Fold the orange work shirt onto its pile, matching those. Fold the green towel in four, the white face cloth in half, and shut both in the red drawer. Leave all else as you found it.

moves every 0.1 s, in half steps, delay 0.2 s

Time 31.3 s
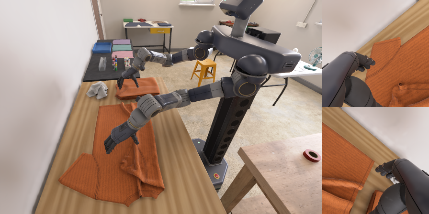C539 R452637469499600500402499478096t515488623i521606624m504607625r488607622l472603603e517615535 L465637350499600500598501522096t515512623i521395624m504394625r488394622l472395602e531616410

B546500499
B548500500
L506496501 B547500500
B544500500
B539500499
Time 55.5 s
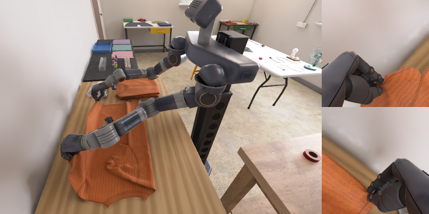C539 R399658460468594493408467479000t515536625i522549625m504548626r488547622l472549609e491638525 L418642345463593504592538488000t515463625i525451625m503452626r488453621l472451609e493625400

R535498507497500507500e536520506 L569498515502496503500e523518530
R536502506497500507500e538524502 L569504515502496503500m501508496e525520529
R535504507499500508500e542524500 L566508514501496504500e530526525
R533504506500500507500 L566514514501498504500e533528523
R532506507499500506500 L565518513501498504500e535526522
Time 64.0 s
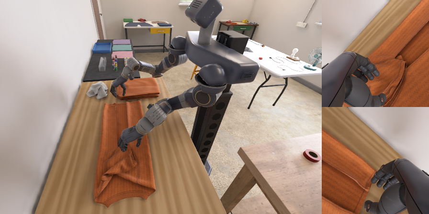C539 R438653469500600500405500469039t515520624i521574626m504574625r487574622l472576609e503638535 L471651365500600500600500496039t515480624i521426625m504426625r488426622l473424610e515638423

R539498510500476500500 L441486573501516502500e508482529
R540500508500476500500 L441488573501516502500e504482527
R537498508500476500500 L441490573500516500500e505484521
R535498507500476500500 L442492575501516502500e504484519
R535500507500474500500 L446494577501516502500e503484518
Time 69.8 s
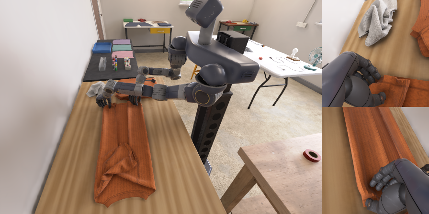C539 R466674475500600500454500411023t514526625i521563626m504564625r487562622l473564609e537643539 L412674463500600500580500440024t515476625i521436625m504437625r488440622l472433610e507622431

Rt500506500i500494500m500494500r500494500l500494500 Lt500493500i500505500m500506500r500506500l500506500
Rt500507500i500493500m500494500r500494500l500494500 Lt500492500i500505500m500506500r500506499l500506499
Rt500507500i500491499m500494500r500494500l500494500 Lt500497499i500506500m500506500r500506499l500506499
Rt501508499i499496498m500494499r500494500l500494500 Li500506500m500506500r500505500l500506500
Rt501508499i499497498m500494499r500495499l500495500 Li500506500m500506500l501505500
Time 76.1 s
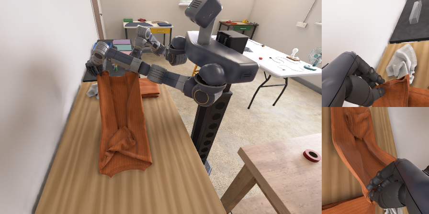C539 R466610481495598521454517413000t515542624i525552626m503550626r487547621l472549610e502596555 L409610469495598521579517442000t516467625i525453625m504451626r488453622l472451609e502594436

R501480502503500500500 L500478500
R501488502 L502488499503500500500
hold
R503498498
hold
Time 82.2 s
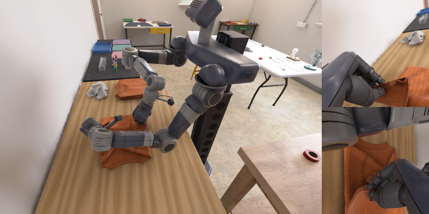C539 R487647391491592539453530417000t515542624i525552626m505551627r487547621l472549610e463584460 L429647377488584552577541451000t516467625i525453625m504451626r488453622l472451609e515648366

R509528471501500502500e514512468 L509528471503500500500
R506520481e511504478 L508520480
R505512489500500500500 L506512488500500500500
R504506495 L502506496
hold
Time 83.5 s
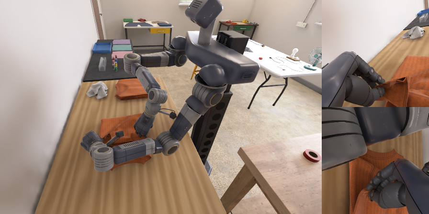C539 R488654383491591540453531418000t515542624i525552626m505551627r487547621l472549610e467588452 L431654369488583554577543452000t516467625i525453625m504451626r488453622l472451609e517649364

hold
L501498502
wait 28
R502504499 L503502500501500502500
R504508495503500500500 L503506498503500500500
R505514489 L504512495506500501500
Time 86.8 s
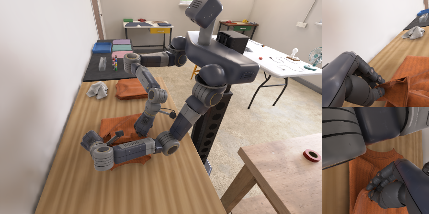C539 R488655383491591540453531418000t515542624i525552626m505551627r487547621l472549610e467588452 L431654369487583555577543452000t516467625i525453625m504451626r488453622l472451609e517649364

R504518485504500502500 L503518493507500503500
R503522483506500501500 L503520493507500503500
R506520484506500501500 L504520492506500501500
R506520484504500502500 L505518494506500501500
R506520484504498502500 L504518495507500503500
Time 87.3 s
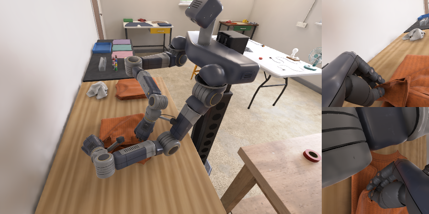C539 R489660378490589544452535419000t515542624i525552626m505551627r487547621l472549610e470591446 L431659367487579559576547455000t516467625i525453625m504451626r488453622l472451609e518650364

R505520482504500502500 L503520493507500503500
R503520483504500502500 L503520493506500501500
R504518488503500500500 L504516495506500501500
R505514489503500500500 L504512495
R503508493 L503508498501500502500
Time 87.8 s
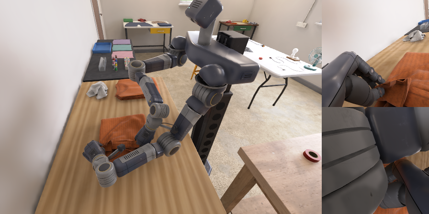C539 R490665374489587548452537421000t515542624i525552626m505551627r487547621l472549610e474593441 L432664365486576564576550458000t516467625i525453625m504451626r488453622l472451609e519650363

R503504498 L502502499501500502500
hold
R501500502
L502500503
hold
hold
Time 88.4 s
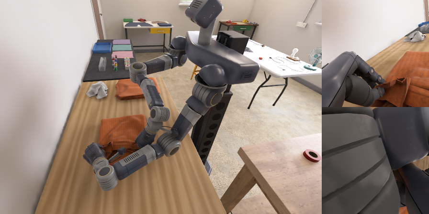C539 R490667372489587549452538421000t515542624i525552626m505551627r487547621l472549610e476595439 L432666365485574565575551459000t516467625i525453625m504451626r488453622l472451609e519650363

hold
R501498502
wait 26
R502498503499496498500t503524489i495487494m500491495e497492502 L501498502497500500500t502472489
R502498503494494495500t502514494i496494497m499498497r500506501l499505500 L501498502496502501500t501481493i495505497m500501497r499494500l499494501
R500498503490490492500t501495499i498506500m499511500r500511501l499514501 L501498502494504502500t499497498i496491500m500489499r499487500l498487501
R500500503486486490500t501483501i499514500m500515500r499519501l500522500 L501498502490506502500t499507499i497480501m500482499r500485500l500482500
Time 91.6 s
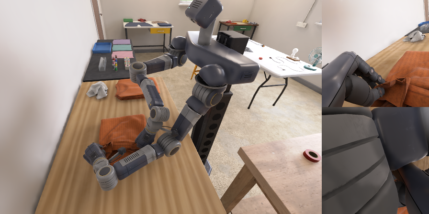C539 R490667372489587548453538420000t515542624i524552626m505551627r487547621l472549610e476594439 L432666365485575565575551458000t516467625i525453625m504451626r488453622l472451609e519650363

R501500504485484489500t502481501i499515499m501514499r501514500l501516500 L503498500487506502500t500510501i499480500m500483500r500483500
R501500504485484489500m500509499r501509499l501507499 L503498498488506501500t500510501i499484499r501491500
R501502502485484489500t500495500i500504500r501505499l501502499 L502498496488506501500t500504500i499495499m500497500r500494500l501495500
R500502500484482492500r500503500 L502500496487506502500
R499502496485480493500 L505500494487506502500i500502501
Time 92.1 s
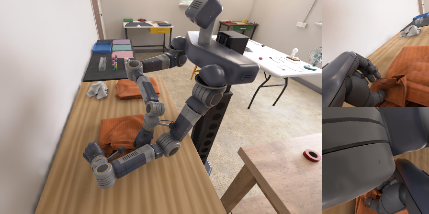C539 R490667372492594534469530410028t515525624i521569625m504568625r488566621l472570610e469597449 L432666364487581558572548449029t515475624i521430625m504431625r488433622l472432609e517648361

R503502493487482492500 L509500491487508502500
R503502490487482492500 L509500489487508502500
R502502489485480493500e492512523 L507500485486508500500
R501502487484480492500 L508502484486508500500
R502502486486482490500 L510502483487508502500
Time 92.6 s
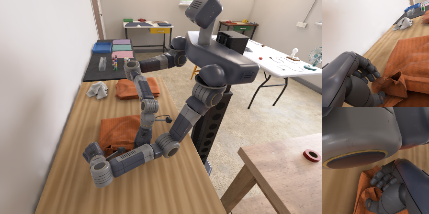C539 R490668369494598521488520403029t515525624i521569625m504569625r488569622l472571609e466601457 L434667360489587548567542439028t515475624i521432626m504432625r487431622l473429610e516647359

R503502483485482493500 L510500483484508502500
R504500478485482496500 L509498479483508500500
R503500473487482495500 L510498473482508498500
R505502469488482496500 L513498469482508498500
R504500470486480498500 L513496469480508499500
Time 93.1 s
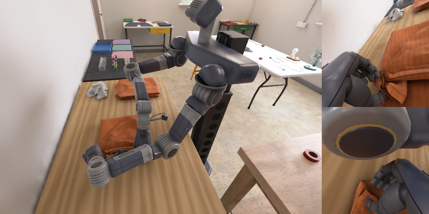C539 R490669363498600506506507400029t515525624i521569625m504569625r488569622l472571609e466606459 L436668354492593535562532429028t515475624i521432626m504432625r487431622l473429610e516644355

R504498478485482496500 L512496475480510499500
R501488487488488496500 L510488483482508498500
R499478498492492499500e496496508 L509478489483504497500
R497468502494496499500 L510468493488500496500
R498462504 L508462497492500499500
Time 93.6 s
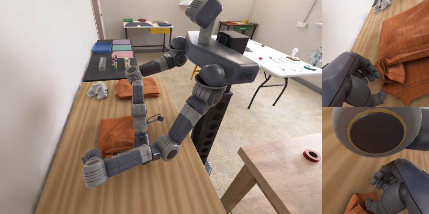C539 R491669356501600496520496402029t515525624i521569625m504569625r488569622l472571609e467610459 L438667346495598520557519420028t515475624i521432626m504432625r487431622l473429610e515642352

R499460506 L507462500494500499500
R499460506497500500500 L506462501494500499500
R499460506 L504462502494500499500
R499462506 L504464502494500499500
R499468506e494478502 L505468504
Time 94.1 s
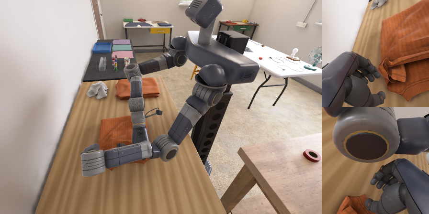C539 R490659357502600493522492403029t515525624i521569625m504569625r488569622l472571609e465606461 L440658344497599512557512419028t515475624i521432626m504432625r487431622l473429610e514640351

R501474504 L504476502497500500500
R501480504 L502482503
R501488504 L502486503
hold
R501496502
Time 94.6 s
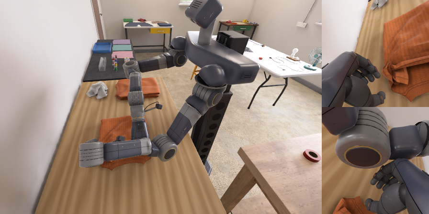C539 R490651357502600492522492403029t515525624i521569625m504569625r488569622l472571609e463602462 L441651345498600509557508418028t515475624i521432626m504432625r487431622l473429610e512638349

hold
hold
R501494519500506500500t500496500i500504500m500504500r500504500l500505500 L503498508499502498500t500497500i500505499m500504500r500505500l500504500
R498486536500514500500t500494500i500506500m500506500r500506500l500506500 L505496514497504500500i500506499r500506500
R496476557502522499500t500495500i500505500 L508494521496506501500t500497501i500506500m500504501r500506500l500505500
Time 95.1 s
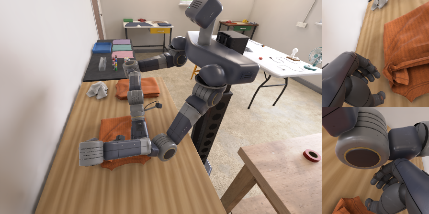C539 R490650357502600492522492403029t515525624i521569625m504569625r488569622l472571609e463602462 L441650345498600509557509418028t515475624i521432626m504432625r487431622l473429610e512638349

R496470574504528499500 L511494529496508501500t500497500m500505500r500504500l500505500
R492468582506530501500e483468563 L512494531496510498500t500497500
R489470581504530499500e488466562 L513496532496510498500m500501500
R488474580504532499500e490470566 L513496532494508499500t500494499i500504499m500501500
R486478581506532498500e495476562 L513498532496508501500t500498500i500501500e507508500
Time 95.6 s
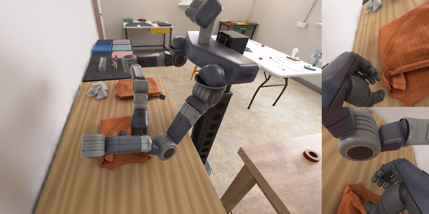C539 R488644373500600494501494400040t515519624i521574626m504575625r488575622l472577609e459596476 L443649350499600506552505415017t515471624i521439626m504439625r487438622l472436610e512639351

R484480582507532500500e499480562 L513498532496510501500t500495499i500503499m500502499e512504489
R484484582506532501500e502482562 L516498533496510498500t501488496i500506498m500504498e514502488
R484490582504530499500e504486565 L517498535497508500500t500500501i500498500m500499500e512504489
R482494581504530499500e508490567 L517498535497508500500m500498501e513504491
R479498581504530499500e513494571 L518502536e515504490
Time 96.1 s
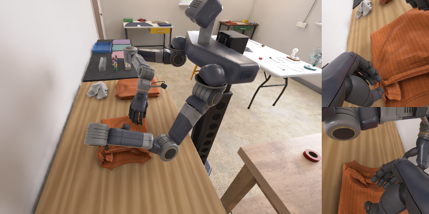C539 R483638397499600498469498405040t515519624i521574626m504575625r488575622l472577609e459589497 L447649359500600501543501410003t516461622i521444624m504442624r487439622l473437610e515641350

R473498580502530499500e519496575 L519504538500506500500e517506493
R470500580500530500500e525498580 L521506537500506500500e517508493
R468500579500528500500e529500580 L522508538500506500500t500501500e519508492
R465500579501526502500e535500578 L522510538500506500500e520510493
R464498577503528500500e540500574 L522512538e517512503
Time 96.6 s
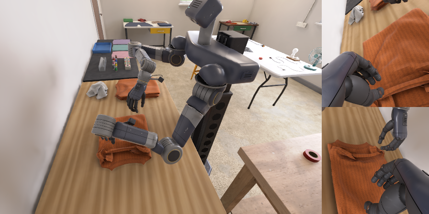C539 R476638419500600500443500418040t515519624i521574626m504575625r488575622l472577609e465588518 L451650369500600499538499408012t515466625i521439625m504439625r487439622l473437610e520643348

R462498575502530499500e543498568 L522514538502504499500
R463500573500530500500 L520516535503506500500
R466500566500530500500 L518516529501508502500
R471498557500532500500 L515516521500506500500
R474498553501532502500e527496528 L511520512500504500500
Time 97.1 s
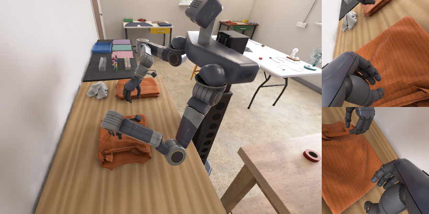C539 R466638438500600500425500434040t515519624i521574626m504575625r488575622l472577609e474588534 L456654378500600500534500406013t515467625i521439625m504439625r487439622l473437610e524646350

R475500552501532502500e527492528 L509526506
R480500551502532499500 L508530501
R483498546500532500500 L508532501
R486498532501526502500 L506528501
R493500517501520502500 L503524500
